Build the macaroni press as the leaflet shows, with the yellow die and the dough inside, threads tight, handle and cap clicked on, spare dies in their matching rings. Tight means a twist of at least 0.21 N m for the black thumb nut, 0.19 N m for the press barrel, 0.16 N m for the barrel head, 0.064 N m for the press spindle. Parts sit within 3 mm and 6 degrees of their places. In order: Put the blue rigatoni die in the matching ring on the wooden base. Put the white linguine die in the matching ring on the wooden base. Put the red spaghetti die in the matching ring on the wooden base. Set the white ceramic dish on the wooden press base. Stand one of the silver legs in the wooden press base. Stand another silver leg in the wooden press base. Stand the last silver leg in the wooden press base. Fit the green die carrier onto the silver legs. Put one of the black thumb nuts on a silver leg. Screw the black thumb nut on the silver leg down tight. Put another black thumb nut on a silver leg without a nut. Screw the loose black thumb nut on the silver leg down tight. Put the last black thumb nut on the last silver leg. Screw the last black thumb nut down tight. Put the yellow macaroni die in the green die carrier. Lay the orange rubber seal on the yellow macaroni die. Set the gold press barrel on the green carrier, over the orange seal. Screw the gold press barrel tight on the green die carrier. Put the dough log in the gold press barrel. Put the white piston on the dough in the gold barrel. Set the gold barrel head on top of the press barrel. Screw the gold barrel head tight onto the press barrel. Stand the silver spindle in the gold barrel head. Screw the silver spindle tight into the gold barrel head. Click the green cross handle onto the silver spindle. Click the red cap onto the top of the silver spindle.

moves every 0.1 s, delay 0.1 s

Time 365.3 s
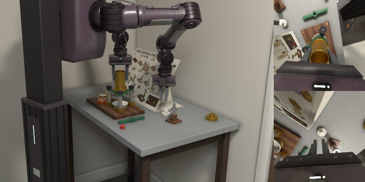C516 R534636667500600500595500470016e550525607 L479613680500600500400500494053e433504721

L498500498500553500500e504486490
L498500498500553500500
L497500499500553500500
L497500499500553500500e505486488
L497500499500553500500
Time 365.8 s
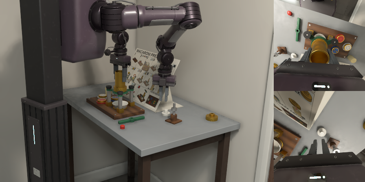C516 R534636667500600500595500470016e550525607 L480614680500600500441500581053e434496716

L497500499500552500500
L497500499500552500500e505487485
L497500499500553500500
L497500499500553500500
L497500499500553500500
